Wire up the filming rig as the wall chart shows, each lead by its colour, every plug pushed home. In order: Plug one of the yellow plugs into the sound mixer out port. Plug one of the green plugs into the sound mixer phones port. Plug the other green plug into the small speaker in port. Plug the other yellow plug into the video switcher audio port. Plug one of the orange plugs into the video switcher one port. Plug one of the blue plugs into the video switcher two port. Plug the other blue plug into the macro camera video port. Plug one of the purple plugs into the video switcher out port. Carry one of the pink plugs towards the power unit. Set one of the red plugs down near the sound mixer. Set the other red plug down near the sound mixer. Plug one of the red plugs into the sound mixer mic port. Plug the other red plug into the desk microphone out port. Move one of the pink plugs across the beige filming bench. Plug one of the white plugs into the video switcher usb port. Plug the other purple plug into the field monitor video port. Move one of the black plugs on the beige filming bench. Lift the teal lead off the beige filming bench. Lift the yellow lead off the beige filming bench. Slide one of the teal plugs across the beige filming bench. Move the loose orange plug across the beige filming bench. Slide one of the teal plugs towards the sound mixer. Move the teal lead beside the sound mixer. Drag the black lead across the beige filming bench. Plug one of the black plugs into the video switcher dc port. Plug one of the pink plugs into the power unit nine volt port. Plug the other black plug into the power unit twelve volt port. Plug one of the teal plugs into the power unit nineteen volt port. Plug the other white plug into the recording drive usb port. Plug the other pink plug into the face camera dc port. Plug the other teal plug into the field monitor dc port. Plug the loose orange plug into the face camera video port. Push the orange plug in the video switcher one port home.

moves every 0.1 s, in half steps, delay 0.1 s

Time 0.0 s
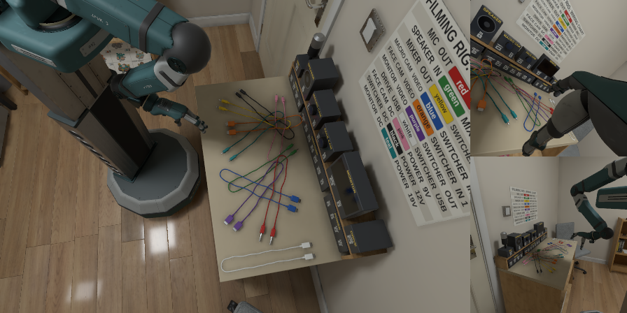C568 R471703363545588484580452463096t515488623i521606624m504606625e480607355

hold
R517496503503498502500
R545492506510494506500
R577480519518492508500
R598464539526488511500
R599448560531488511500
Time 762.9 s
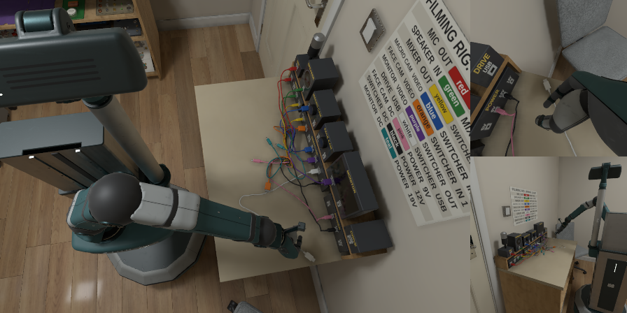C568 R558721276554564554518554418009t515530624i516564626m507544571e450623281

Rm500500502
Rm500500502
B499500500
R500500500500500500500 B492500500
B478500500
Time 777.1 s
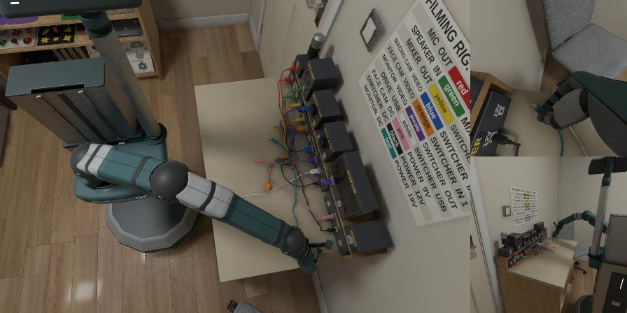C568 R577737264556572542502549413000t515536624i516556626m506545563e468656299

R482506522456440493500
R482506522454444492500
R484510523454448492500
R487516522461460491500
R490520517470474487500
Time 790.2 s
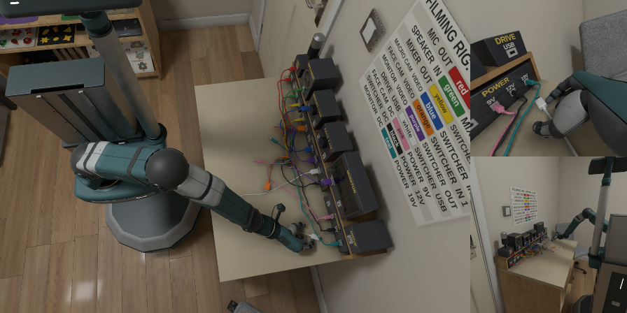C568 R573744279575557533541500409026t515518624i516576626m506544574e467649305

hold
R499500502
Rt499499500
hold
hold
R485498498
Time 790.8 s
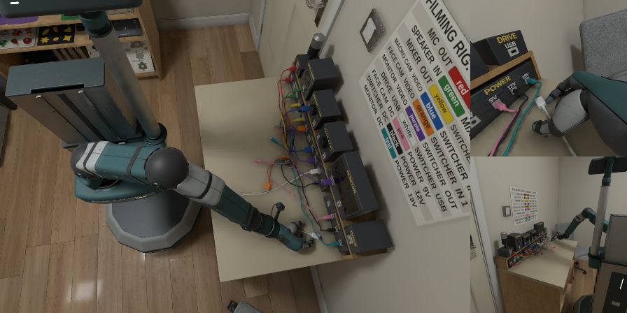C568 R573744280575557534541500409026t515519625i516576626m506544574e466649305

R465498500500502500500t499499500
R451498504
R449500507
R459500499500502500500
R470502485500504500500
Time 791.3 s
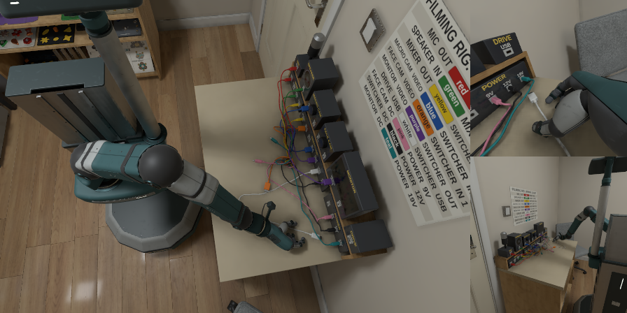C568 R564744280575557533540500408027t515518625i516576626m506544574e463645305

R481502473500506500500
R489500468500506500500
R491500464500506500500
R492500463500506500500t500501499
R493500464500506500500
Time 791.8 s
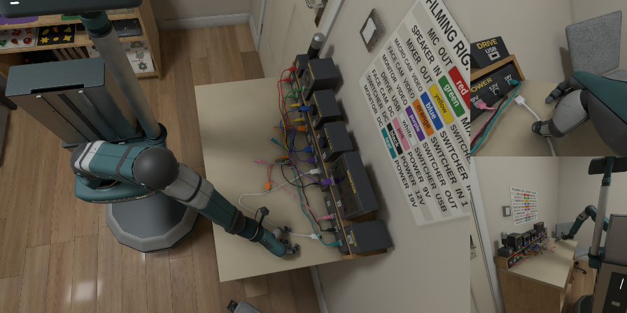C568 R559744274577557529536500407027t515518625i516576626m506544574e461644303

R494500462500506500500
R494500462500506500500
R494500462500506500500
R492500463500506500500
R493500464500506500500
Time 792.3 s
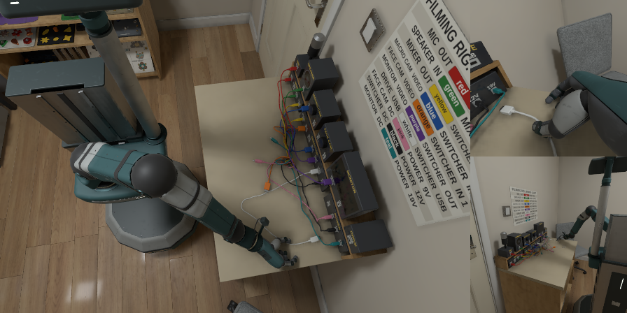C568 R558744264578557525530500405026t515519624i516576626m506544574e461645299

R496500475
R498500487
hold
hold
hold
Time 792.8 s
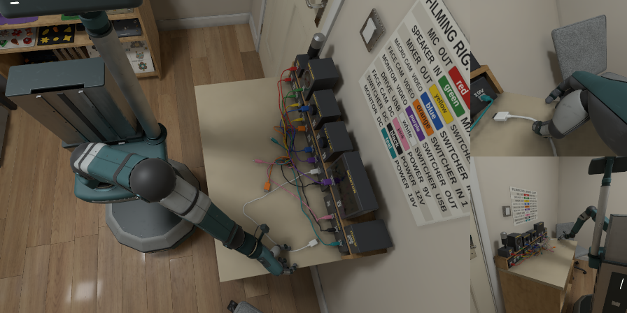C568 R557744259579557523528500404026t515519624i516576626m506544574e460645297

hold
Rt500500501
R502494504t500504501i500495500
R506484513500498500500
R513474521500496500500t500505500i500495500
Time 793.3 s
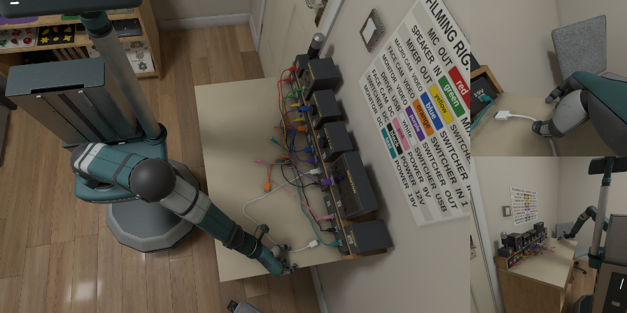C568 R557744259579557523528500404025t516519625i516575626m506544574e460645297

R521470524499496497500t500502500i500499500
R527470521500496496500t500512497i501489497m500500499
R531474518502496497500t499503500i499497500m500500501
R526478515502498497500t500507498i500493498m500500499
R514486508t500497501i499503501m500500501
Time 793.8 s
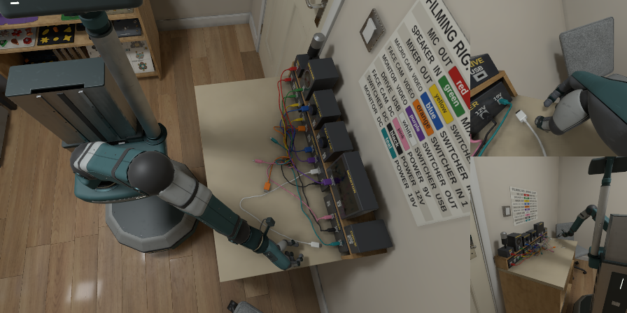C568 R563737264579555526531500405010t515529624i516565624m506543574e460643300

hold
hold
R502500501
B497500500
B485500500
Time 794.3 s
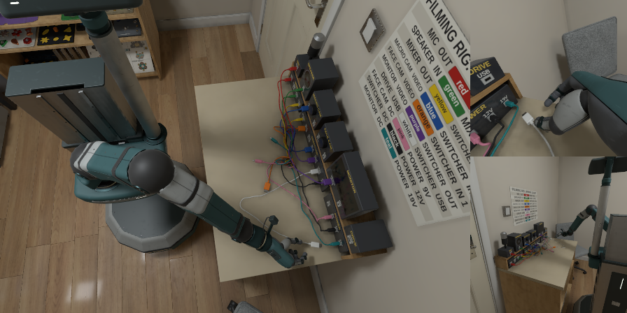C568 R565735265580554527532500405014t515527624i515567625m506543575e460642301

B469500500
B455500500
B448500500
R498500499 B447500500
B454500500
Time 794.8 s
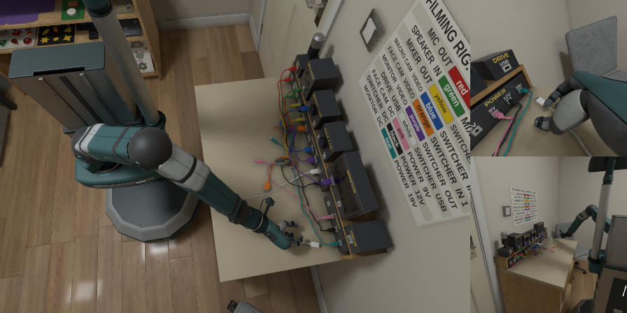C568 R562736282580554527532500405014t515527624i515568625m506543575e457643318

B466500500
R499500497500500500500 B483500500
hold
hold
hold
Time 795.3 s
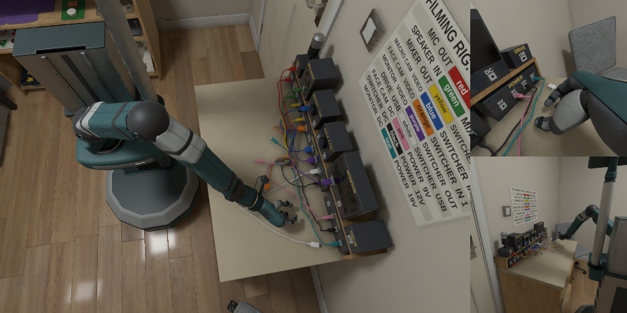C568 R559735296580554527532500405014t515527624i515568625m506543575e455642332

R501500503
hold
hold
hold
R504500477500504500500t500498500i500502500
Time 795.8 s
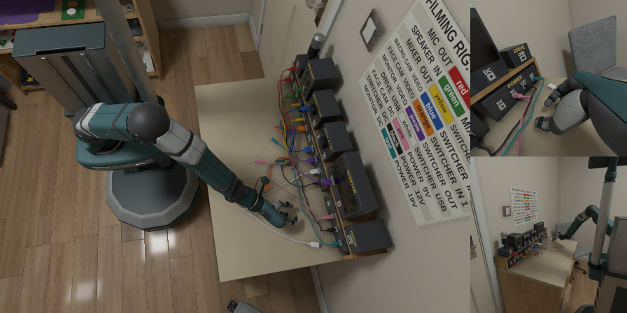C568 R560736296580554527532500405014t515527624i515568625m506543575e455643332

R509500449500506500500
R512500428500510500500
R513498418500510500500
R515498411500512500500
R513500410500510500500
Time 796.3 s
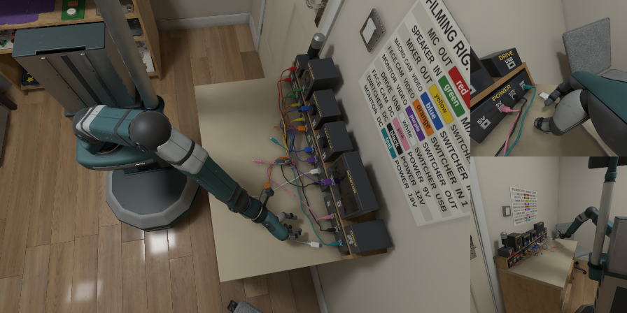C568 R562736283581554522526500403017t515525624i515569625m506543575e456647327

R509500424500508500500
R506498443498506499500
R501498466498504499500
hold
hold
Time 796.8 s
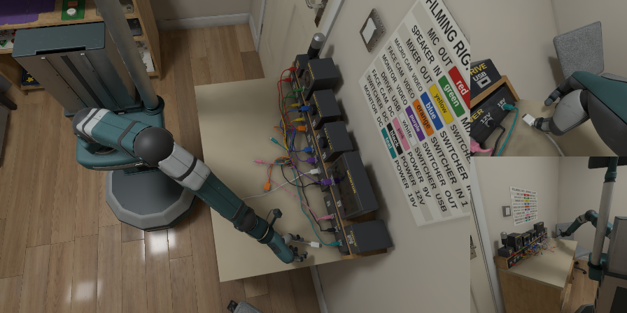C568 R565736267582555516520500402017t515525624i515569625m506543575e457653320

hold
R517510503500498500500
R536520510500496500500
R548530512500496500500
R547532511500496500500
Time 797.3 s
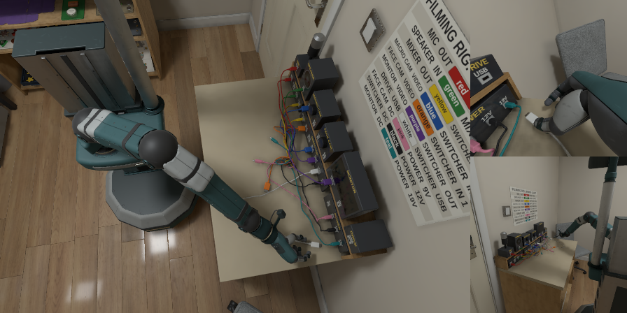C568 R570738268582555518521500402017t515525624i515569625m506543575e459656320

R535532507500496500500
R522528506
R510514503
R502504501
hold
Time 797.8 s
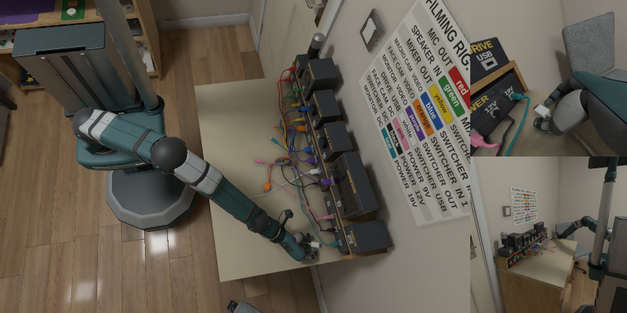C568 R577745269581555520523500403017t516525624i515569625m506543575e464666320

Rt499499500
Rt499505500i500496500
hold
Rt499505500i500496500
Rt499505500i500495500
Rt499505500
Rt499505500i500495500
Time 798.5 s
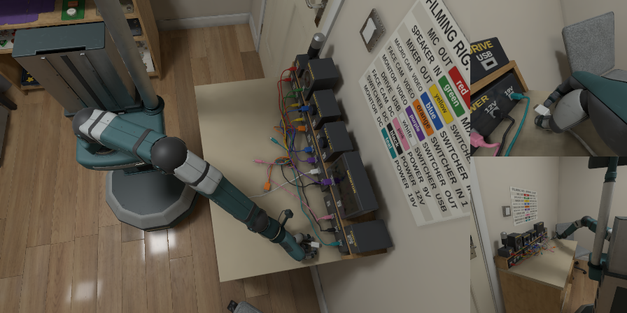C568 R577745269581555520523500403010t516530625i516565625m506543575e464666320

Rt499505499i500495499m500500499
Rt500516494i502484494m500500497
Rt502526489i505474489
Rt502529487i505472487m500500497
Rt503529487i506472487m500500497
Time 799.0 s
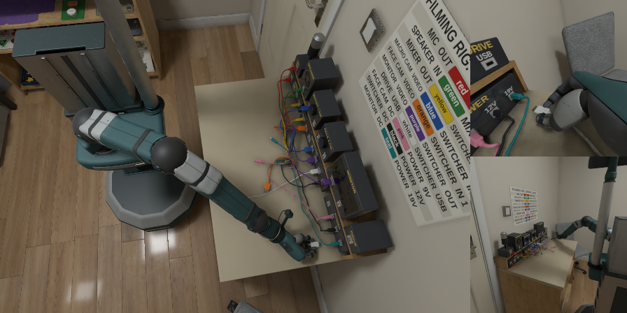C568 R577745269581555520523500403004t516534624i515561625m506544572e464666320

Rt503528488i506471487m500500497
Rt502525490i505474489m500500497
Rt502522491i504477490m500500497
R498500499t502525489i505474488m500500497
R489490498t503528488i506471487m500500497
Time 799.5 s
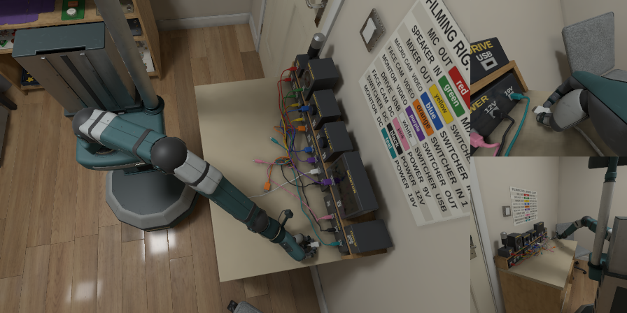C568 R577745269581555520523500403003t516534624i515561625m506544568e464666320

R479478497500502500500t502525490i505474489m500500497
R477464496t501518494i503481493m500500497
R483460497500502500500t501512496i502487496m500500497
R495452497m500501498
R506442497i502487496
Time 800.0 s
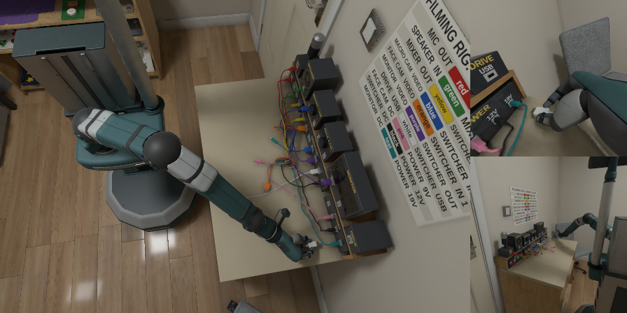C568 R573737268582554518522500402004t516534624i515561625m507544563e461659321

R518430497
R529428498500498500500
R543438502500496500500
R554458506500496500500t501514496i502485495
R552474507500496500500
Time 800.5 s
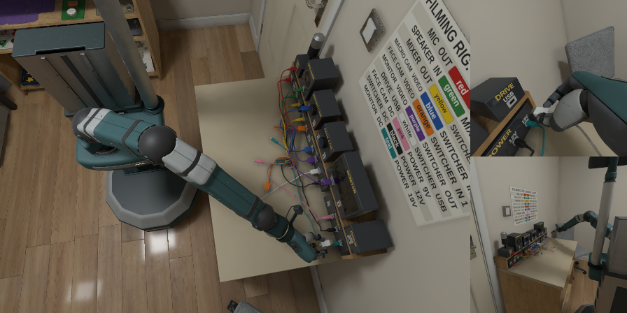C568 R580721268581555520524500403004t516534624i515562625m507545562e459655322

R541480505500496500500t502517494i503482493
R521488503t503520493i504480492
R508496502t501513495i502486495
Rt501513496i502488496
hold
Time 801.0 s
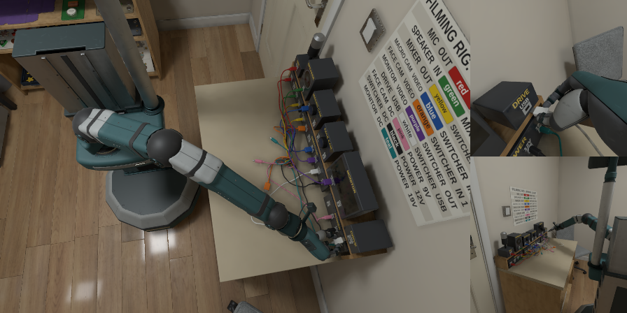C568 R587718270581555522526500403005t516534624i516561625m507545562e462660323

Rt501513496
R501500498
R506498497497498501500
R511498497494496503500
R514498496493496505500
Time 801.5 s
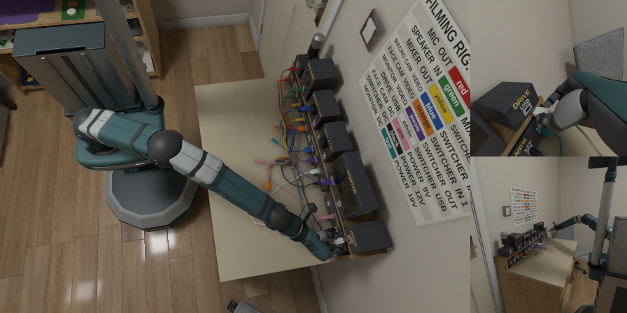C568 R588718269580555521526499404005t516533624i516561625m507545562e463661323

R514500496493496505500
R511500497
R510500499497498501500
R509500501
R511498502
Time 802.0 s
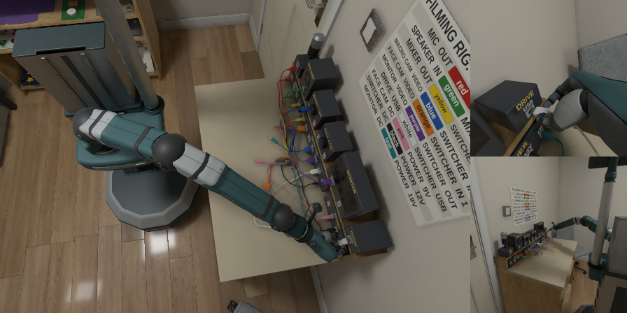C568 R591718269578559521529495405005t516533624i516561625m507545562e464665322

hold
Rt503516495i502485495
Rt504519493i503482493
Rt504522491i504479491
R502502501t505526489i505475489
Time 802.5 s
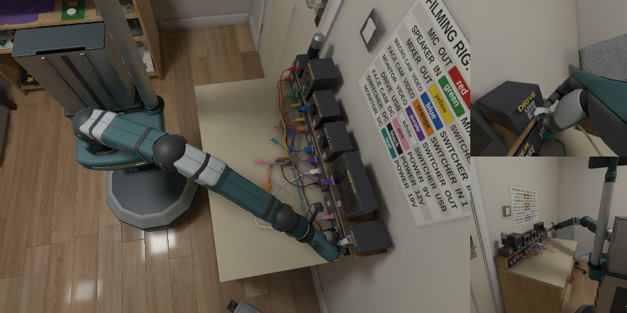C568 R592718269578559521530495405004t515534624i516561625m507545562e465666322

R503502506t504528488i504472487
R506502513500498500500
R510502515
R514504520500498500500
R517506522500496500500
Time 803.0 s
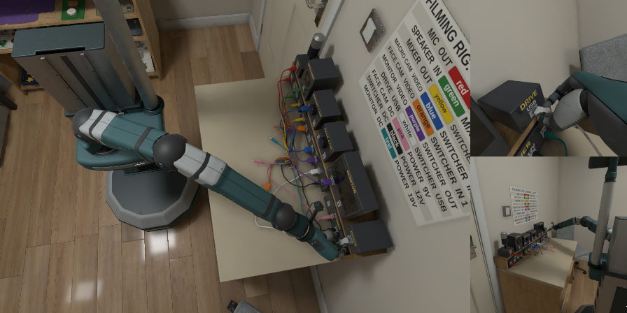C568 R592718270578558522530495405003t516535624i516561625m507545562e465666323

R520508526
R519506523
R516506521
hold
hold
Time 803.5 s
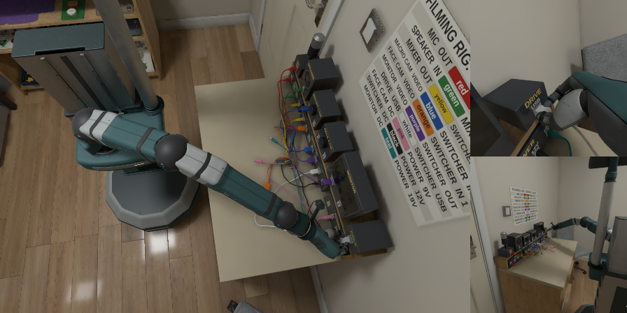C568 R594718271578558523531495405003t516536623i515563625m507545562e466667323

R510504515t502520492i504476491
R507502511t500507498i501491498
R503500506t500499500i500501500
R499498502500500500500t500496500i500502500
R488490500t501494500i501503500
R478482499500502500500t500491500i501503499m500499505
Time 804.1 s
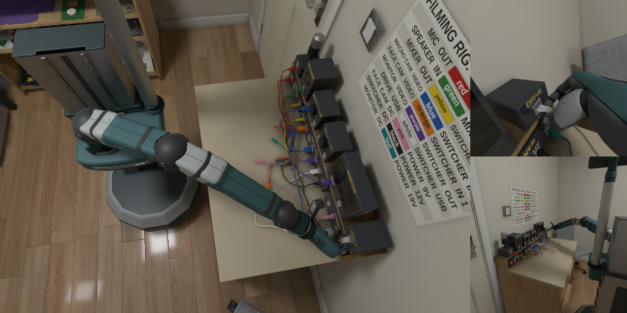C568 R594718272578558523531495405006t516535623i515567626m507545562e466667323

R462478494500504500500t500493501m500499506
R451486492t499495501i500499500m500500507
R433490491500506500500m500500506
R414492492500506500500m500500505
R397494491502508501500m500500502
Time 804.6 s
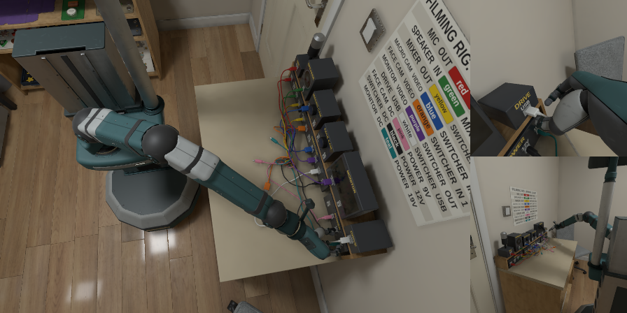C568 R583714270579558520528495404016t516526624i516569626m507544570e459654324

R394496491502508501500m500500502
R411496494500508500500
R435496497499506502500
R464498498
R488500497
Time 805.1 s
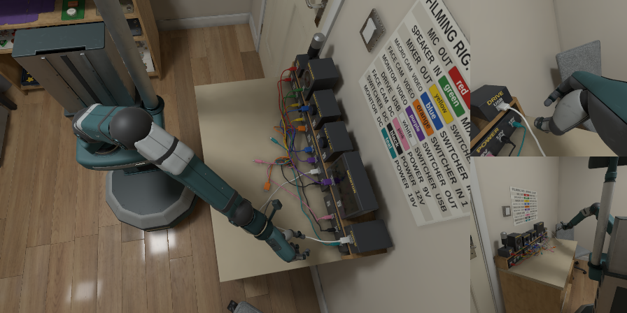C568 R559713267580558514521495402015t515526624i516568626m507544574e447638326

hold
hold
B501500500
B508500500
B522500500
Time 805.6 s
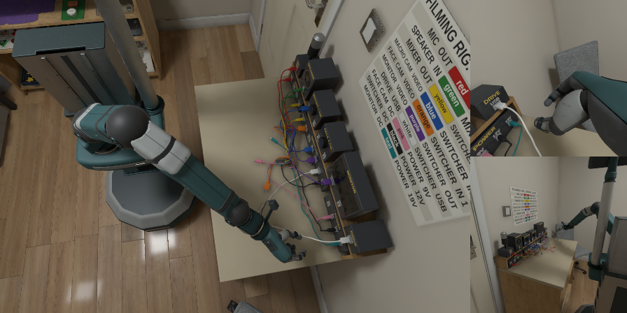C568 R558713267580558514521495402015t515526624i516568626m507544574e446637325

B538500500
B550500500
B556500499
B558500499
B554500500
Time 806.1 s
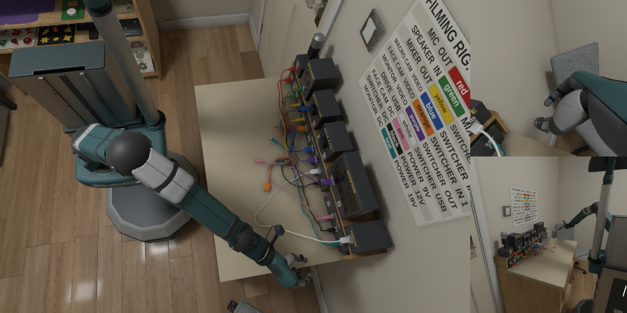C568 R561713247580558514521495402015t515526624i516568626m507544574e449637306

B546500500
B533500500
B518500500
hold
R498498503500500500500
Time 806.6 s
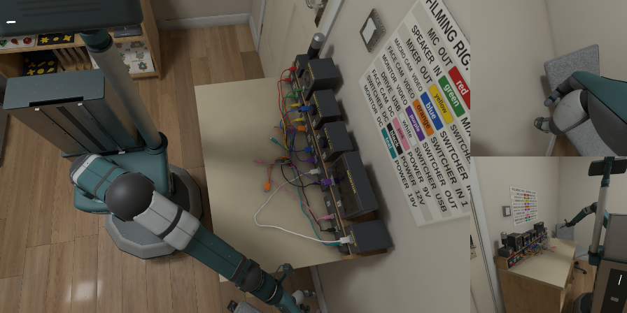C568 R564713226580558514521495402015t515526624i516568626m507544574e452637286

hold
hold
hold
hold
R493500528490492508500t500501500i500499500
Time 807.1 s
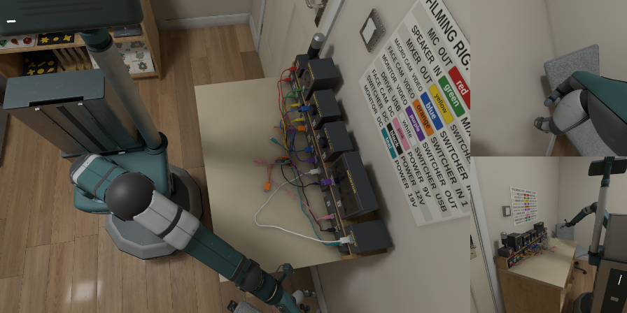C568 R564713227580558514521495402015t515526624i516568626m507544574e452637286

R484500560479480516500t500507498i500492498
R475496594468470523500t500504500i500496500
R472498616463462527500t500507498i500493498
R472498627460456530500t500500501i500501501
R472500632457454530500t500504499i500495499
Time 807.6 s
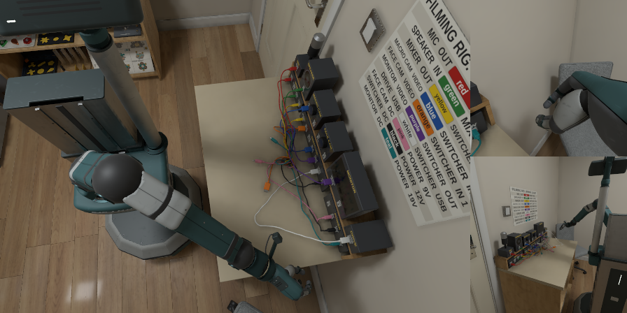C568 R558713247565575515545478413006t516532623i516562624m507544574e448630293

R471502633456452528500t500496501i500503501
R470502635455450525500t500498501
R470502638455446525500i500503501
R470502638454446524500
R469502640453444521500
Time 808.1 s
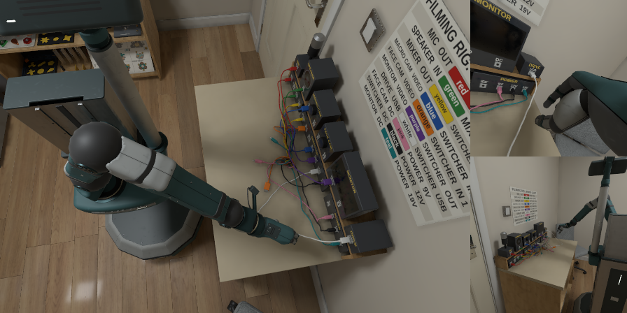C568 R549715279541591504582465454009t515530624i516564626m507544574e439621306

R467502640455442518500
R467504640454440515500
R464506641452438514500
R464506641453436512500
R462510640454436508500
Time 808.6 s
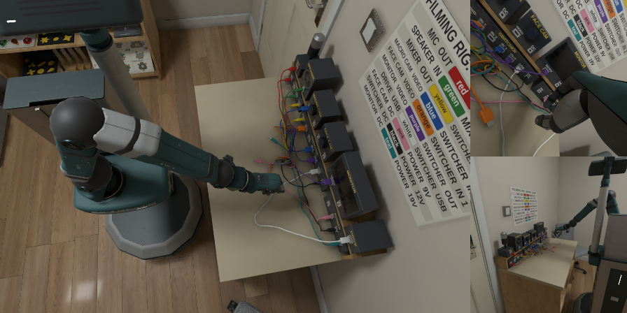C568 R539716312532593482594471517009t515530625i516564626m507544574e430616316

R463522638455434506500
R462540633456436504500
R463558622461440500500
R465572612466446499500
R474564589473458498500
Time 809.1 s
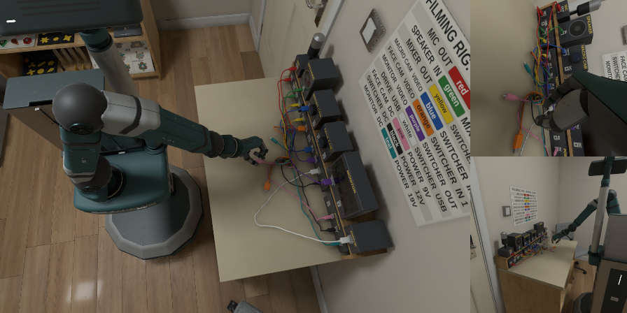C568 R530725343545583467569491571009t515530625i516564626m507544574e430616324

R480548565482470499500
R488526537491484499500
hold
R499502506500498500500
hold
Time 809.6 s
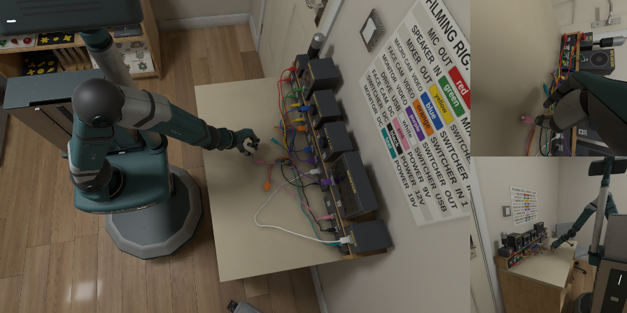C568 R527733353551579466555500583009t515530625i516564626m507544574e436619330

R500502500
R508514491496498495500
R517528482494498490500
R523540476494498487500
R523542476493498489500
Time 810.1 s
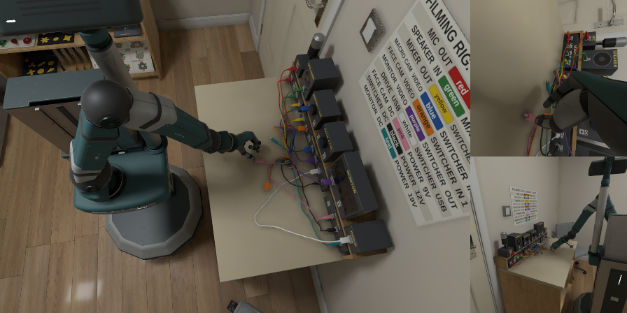C568 R529737351555576465554500584009t515530625i516564626m507544574e439621330

R520536482
R513528489
R506516494501502498500
hold
R498500499500500500500
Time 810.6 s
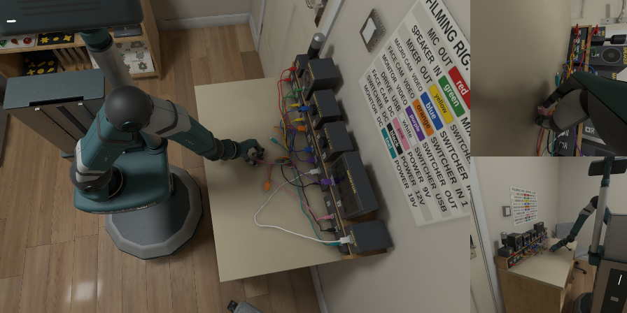C568 R533744348558572463554500584009t515530625i516564626m507544574e448626331

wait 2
R500500500t500506500i500494500
hold
Rt500506500i501493500
Ri501495500
Rt501508498i502491497
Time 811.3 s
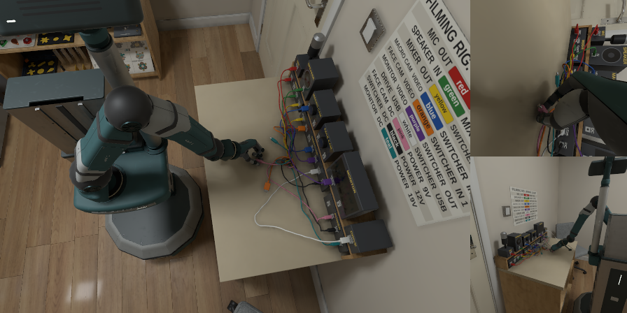C568 R533744348558572463554500584002t515535625i516559626m507544574e448626331

Rt502515494i503483493m500500497
Rt502523490i504476489
Rt502517493i503483492m500500497
Rt501513495i502486494m500500497
Rt501515494i502484493m500500497
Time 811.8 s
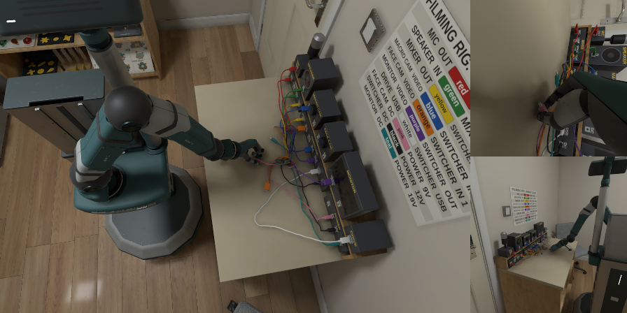C568 R533744348559572463554500584000t516537624i517557625m507544571e448626331

Rt502517493i503481492m500500497
Rt502516494i503483493m500500497
R498500499t501512496i500486495m500500497
R493492500t502514495i499483493m500500497
R493476500t502517494i501481492m500500497
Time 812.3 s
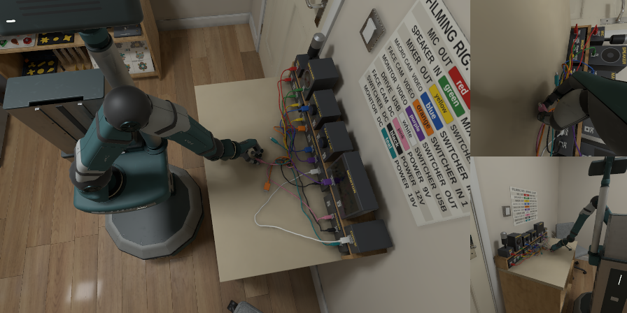C568 R533744348558572463554500584000t515537624i517558625m507544566e448626331

R495476501t502511497i502487496
Rt502509497i501489496m500501498
hold
hold
Rt501510497
